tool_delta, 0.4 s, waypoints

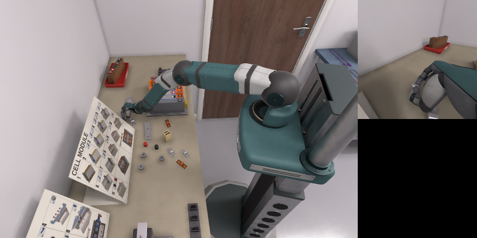R -343 931 865, -58 78 -21, -34 0 94, 0, tips 18 35 106, 19 56 108, 6 44 63. Base. Camera 936, -1 74 67, 100 1 0

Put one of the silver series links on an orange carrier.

R531509434498500502500t501505498i501495498m500500500 B500500500
